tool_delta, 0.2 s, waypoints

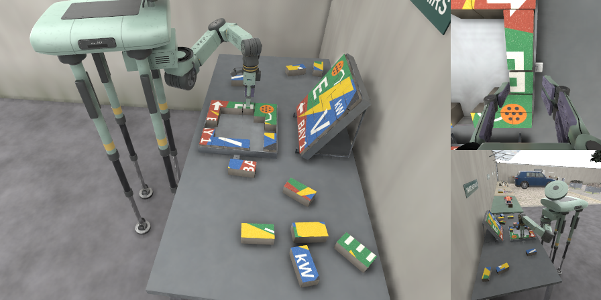R 96 778 1124, 1 100 0, 13 0 99, 61. Base. Camera 858, -1 71 71, 100 2 0

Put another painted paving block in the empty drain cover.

R512545485500500497500 B500500500
